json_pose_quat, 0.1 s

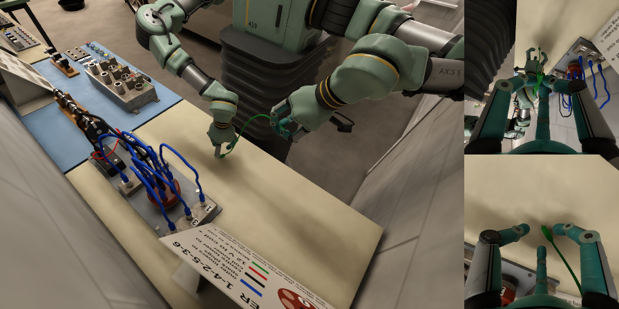R 378 55 878, -2 -10 -99, 2 99 -10, 44, tips 0 -31 146, 26 15 146, -26 15 146. L 384 267 1150, 0 -50 -87, 62 68 -39, 5, tips 0 9 144, 12 -10 145, -7 1 142. Base. Camera 749 420 1535, -46 -38 -80, -66 75 2
{"right": {"position": [0.378, 0.055, 0.878], "rotation": [0.008, -0.012, -0.999, 0.050], "gripper": 0.044, "thumb": [0.000, -0.031, 0.146], "index": [0.026, 0.015, 0.146], "middle": [-0.026, 0.015, 0.146]}, "left": {"position": [0.384, 0.267, 1.150], "rotation": [0.086, 0.315, 0.914, -0.242], "gripper": 0.005, "thumb": [0.000, 0.009, 0.144], "index": [0.012, -0.010, 0.145], "middle": [-0.007, 0.001, 0.142]}, "base": [0.000, 0.000, 0.000]}

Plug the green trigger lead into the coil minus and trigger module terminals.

{"right": {"position": [0.381, 0.060, 0.862], "rotation": [0.010, -0.017, -0.999, 0.037], "gripper": 0.030, "thumb": [0.000, -0.023, 0.144], "index": [0.016, 0.009, 0.143], "middle": [-0.016, 0.009, 0.143]}, "left": {"position": [0.385, 0.267, 1.150], "gripper": 0.010, "thumb": [0.000, -0.008, 0.133], "index": [-0.012, 0.009, 0.126], "middle": [0.014, 0.008, 0.127]}}
